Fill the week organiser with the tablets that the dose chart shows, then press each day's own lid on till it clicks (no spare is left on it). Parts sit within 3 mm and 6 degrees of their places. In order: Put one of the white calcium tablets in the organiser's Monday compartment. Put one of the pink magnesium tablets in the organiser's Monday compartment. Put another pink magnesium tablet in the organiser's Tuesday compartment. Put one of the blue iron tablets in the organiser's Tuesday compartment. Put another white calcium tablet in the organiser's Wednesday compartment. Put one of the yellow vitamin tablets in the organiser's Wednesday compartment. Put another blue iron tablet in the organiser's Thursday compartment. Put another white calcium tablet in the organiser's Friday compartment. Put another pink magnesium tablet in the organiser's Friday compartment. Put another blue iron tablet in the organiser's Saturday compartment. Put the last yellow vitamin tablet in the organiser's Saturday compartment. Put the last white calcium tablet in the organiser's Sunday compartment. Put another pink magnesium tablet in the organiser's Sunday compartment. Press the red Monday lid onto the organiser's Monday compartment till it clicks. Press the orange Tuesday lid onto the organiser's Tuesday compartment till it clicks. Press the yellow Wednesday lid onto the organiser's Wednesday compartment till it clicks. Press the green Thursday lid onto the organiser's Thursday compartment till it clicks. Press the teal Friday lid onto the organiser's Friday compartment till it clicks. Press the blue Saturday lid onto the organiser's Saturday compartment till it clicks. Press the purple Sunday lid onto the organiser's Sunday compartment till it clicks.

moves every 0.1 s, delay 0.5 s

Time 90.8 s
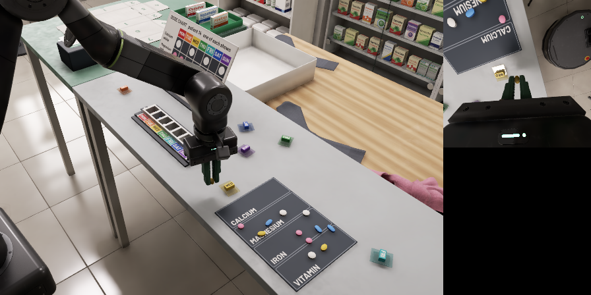C540 R489670430500600499409500458010e424547411

R474499548501494501500
R476499548500494500500
R479500550500494500500
R483500551501494500500
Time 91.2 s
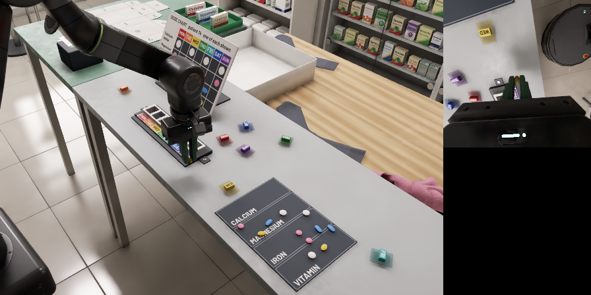C540 R475670449501600499413500450010e416546420

R487501551501495500500
R491503549500497500500
R495509536500498500500
R498513520501499500500
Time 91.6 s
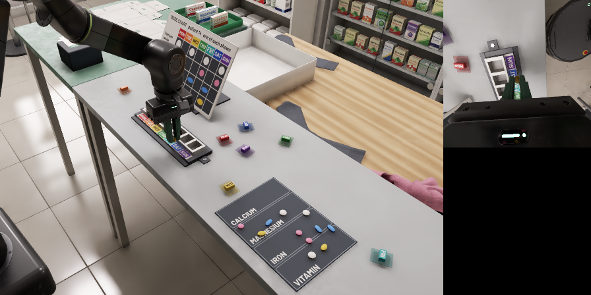C540 R465670470500600499418500443010e410549430

R500509506
hold
R500499499
hold
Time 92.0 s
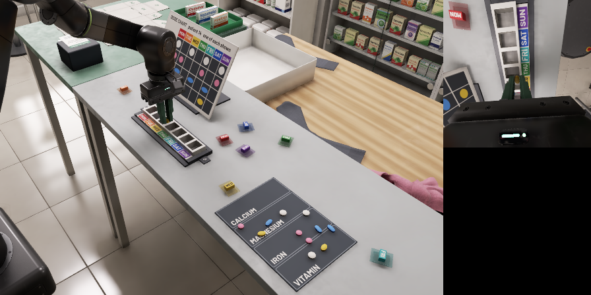C540 R460672492501600499422500438010e408557441

hold
hold
R500500498
R501500497
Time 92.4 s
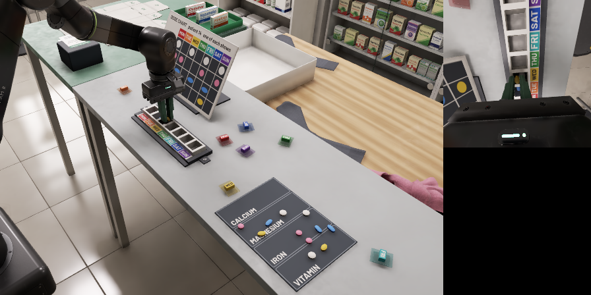C540 R459675495500600500422500438010e409558443

hold
hold
hold
R499499499500500500506
hold
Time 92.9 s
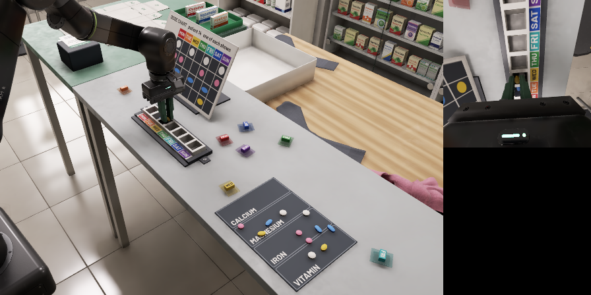C540 R460675495500600500422500438010e409558443

hold
R500499500
R503494496500499500500
R507487489500498500500
R514485477500494500504
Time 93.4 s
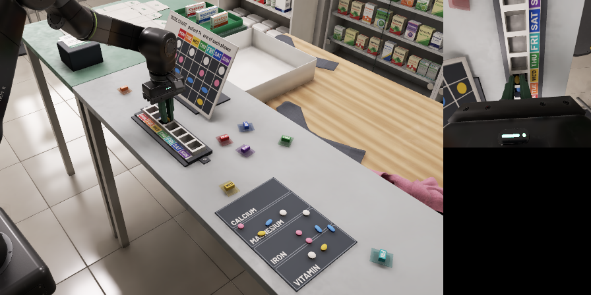C540 R460675495500600500422500438016e409558443

R523490466500486500500
R529495459500480500500
R530498456500477500500
R530499456500475500500
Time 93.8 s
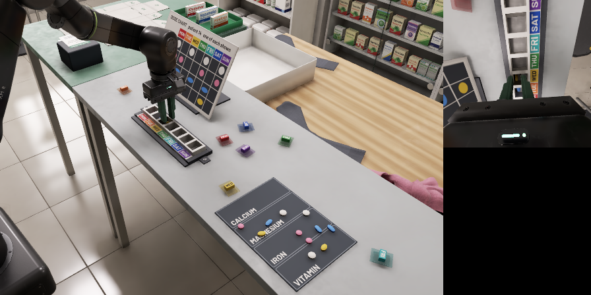C540 R462672492500600500423500436020e409557441

R530499457500474500500
R530499458500474500500
R529500457500474500500
R529500457499474500500
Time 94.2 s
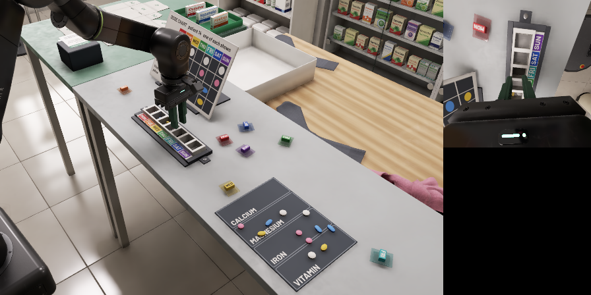C540 R473670477500600500442500418020e415553432

R529499457499474500500
R529499457500474499500
R529499457500474499500
R529499458500474500500
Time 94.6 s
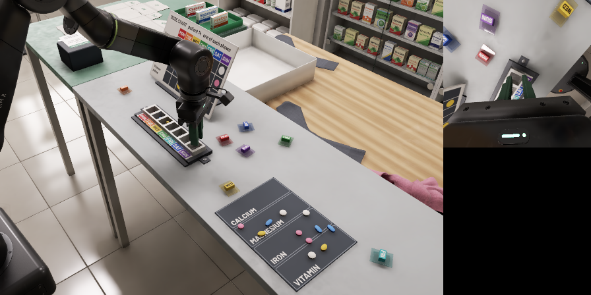C540 R486670459500600501477501403020e423553424

R530499458500474500500
R529499457499475500500
R529500457499475499500
R529499458500475499500
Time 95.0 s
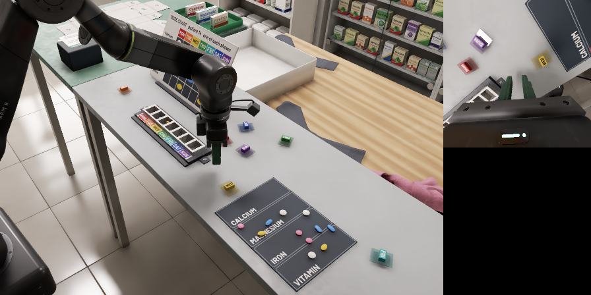C540 R499670440500600500516500401020e430554416

R529499458500475500500
R527502461500480500500
R523506466500488500500
R515506476499494499500
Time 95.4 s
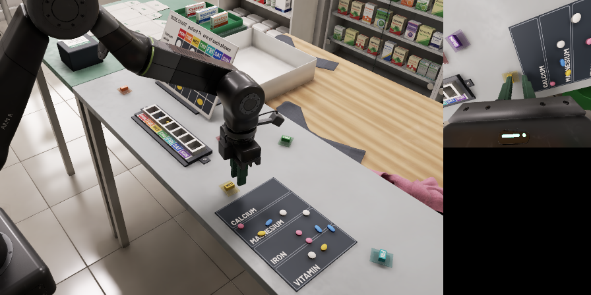C540 R512670422500600500551500414020e439557407

R506503489
hold
R499498501500500500500
hold
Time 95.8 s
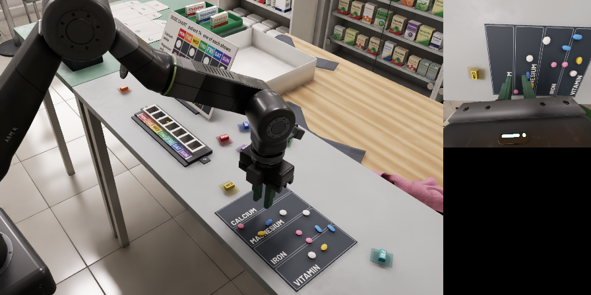C540 R524671405499600501573501432020e447562399

hold
R497507500
R496514499
R496516499
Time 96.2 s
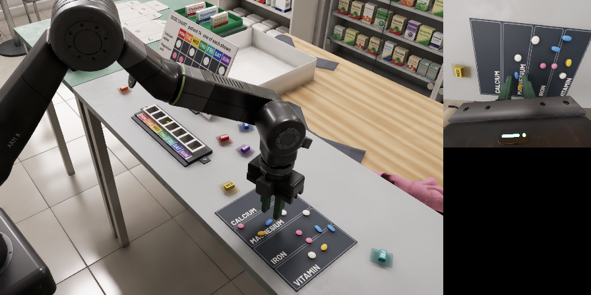C540 R526672403500600500575500434020e448563398

R498513500
R499509500
R499505500
hold
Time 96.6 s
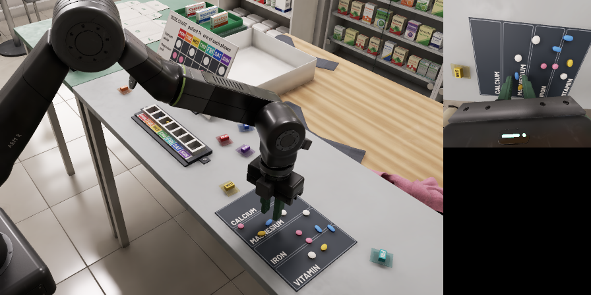C540 R526676402500600500575500434020e449564398

hold
R499499500500501500488
hold
hold
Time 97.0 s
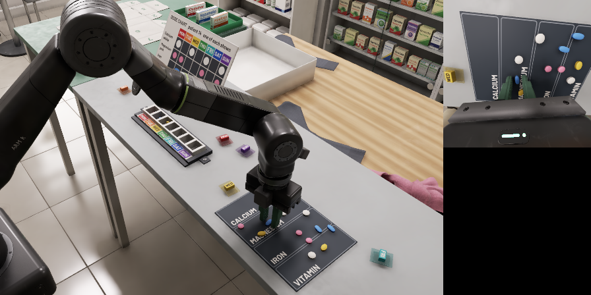C540 R526680402500600500575500434020e451566399

hold
hold
R498499500500500499497
hold
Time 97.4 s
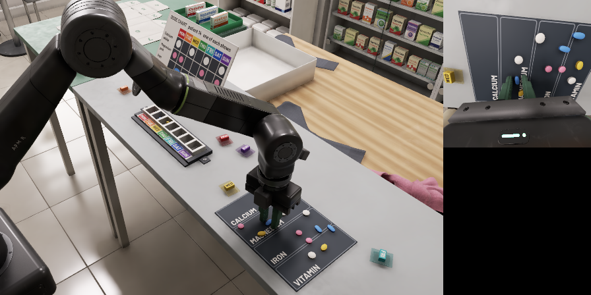C540 R526680402500600500574500433020e451566399

hold
hold
hold
hold
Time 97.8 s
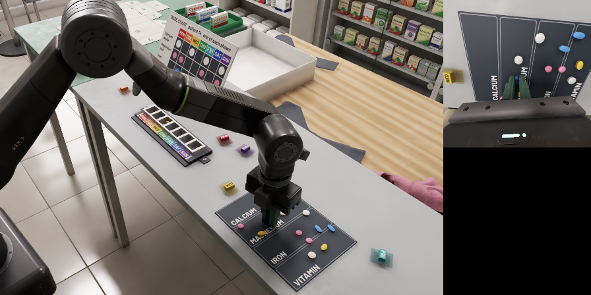C540 R526680402500600500574500433009e451566399

R498499501
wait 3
R499489501
R498479505500501500500
R492475519500507500500
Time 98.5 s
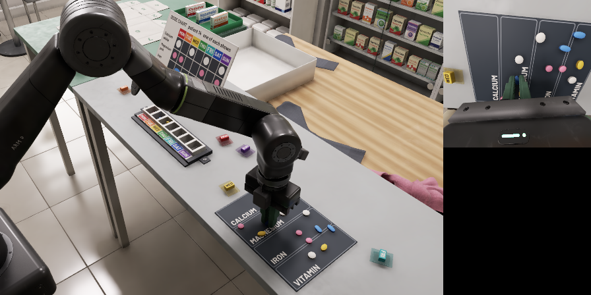C540 R525680403500600500574500433008e451566399

R486478534500513500500
R481486545500520500500
R479494550500525500500
R478498551500528500500
R477499551500528500500
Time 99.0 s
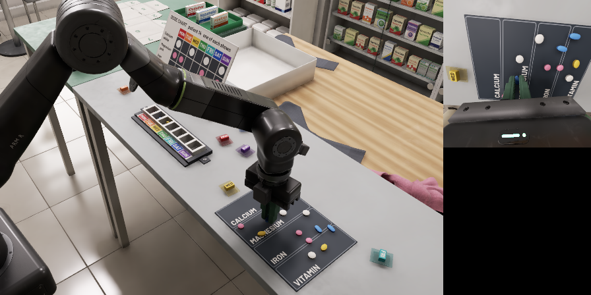C540 R524674406500600500571500430008e447563400

R475500550501528500500
R474500549501528500500
R473499548500528500500
R471499548500528500500
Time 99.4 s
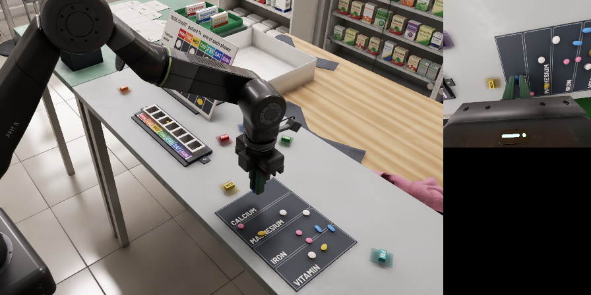C540 R517670424500600500548499412008e440559410

R469499547501528500500
R467499545501528500500
R465499543501528500500
R463499541500527500500
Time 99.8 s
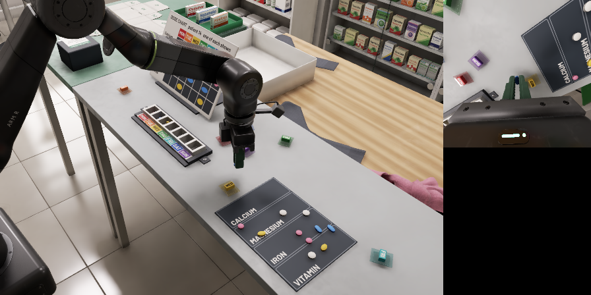C540 R507670446500600500508500400008e434559420

R460499537500527500500
R456500534501527500500
R453501528501525500500
R453503521500521500500
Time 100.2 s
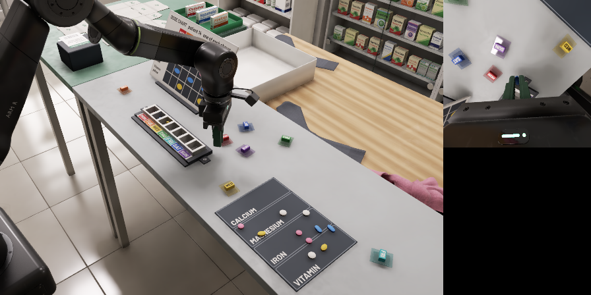C540 R493670466500600500467500406008e426558429

R465509512500513500500
R479513505
R492510501501501501500
hold
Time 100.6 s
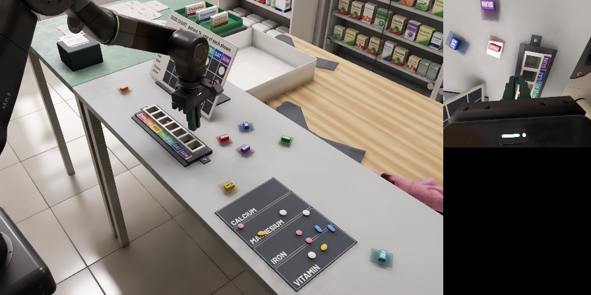C540 R475670482500600500433500426008e415556436

R500499499
R499499499500500500500
hold
R500499499
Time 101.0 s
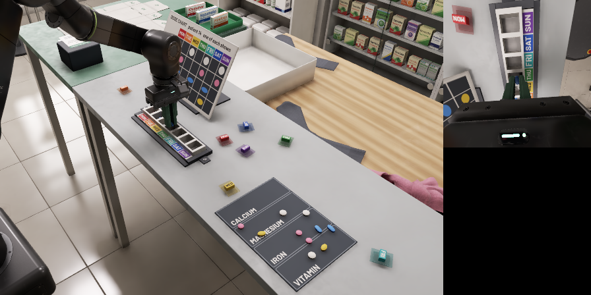C540 R462675486500600500422500438008e411555439

R501499498
R501500498500500500506
R501500498
hold
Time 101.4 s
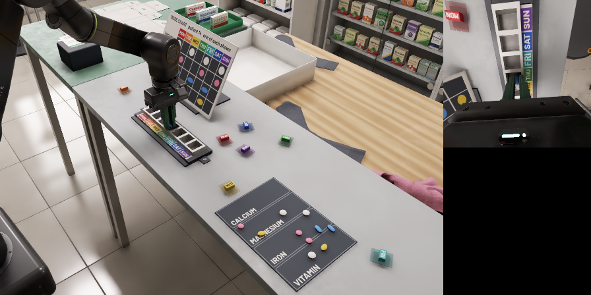C540 R462675486500600500422500438008e411555438

hold
R500498498
R506491492
R513484484500500500511
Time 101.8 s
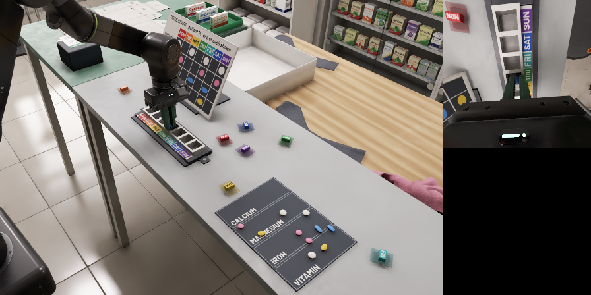C540 R462675486500600500422500438008e411556438

R523486473
R531494464
R536498460
R536499460
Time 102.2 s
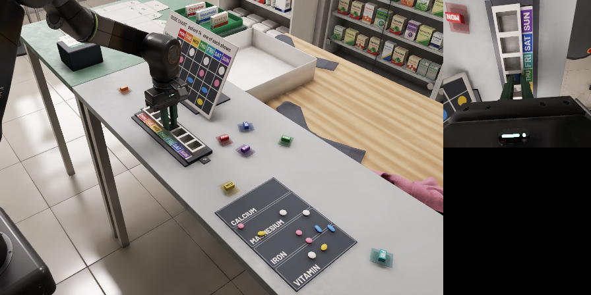C540 R463674485500600500422500438014e411555437

R536499460
R536499460
R536499460
R535500460
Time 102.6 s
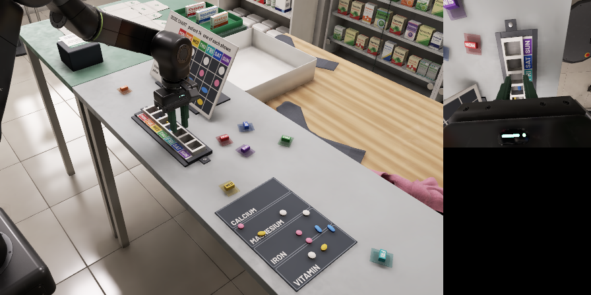C540 R474670473500600500422500438025e417553430

R535500460
R536499460
R536499460
R535499460
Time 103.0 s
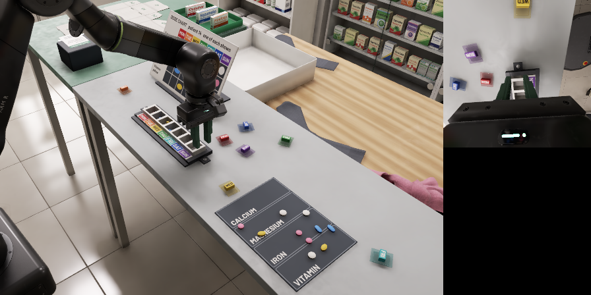C540 R490670456500600500422500438025e426554422

R535499461
R535499461
R535500460
R534500461
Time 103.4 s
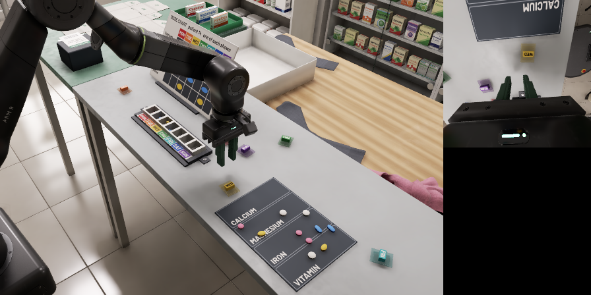C540 R506670439500600500422500438025e436558414

R530503465
R525507472
R514505484
hold
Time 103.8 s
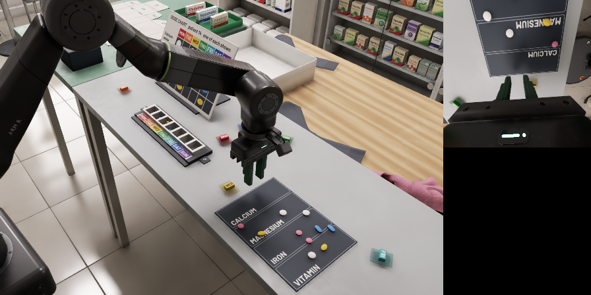C540 R522670422499600500422500438025e446563406

hold
hold
R497507503
R496514505
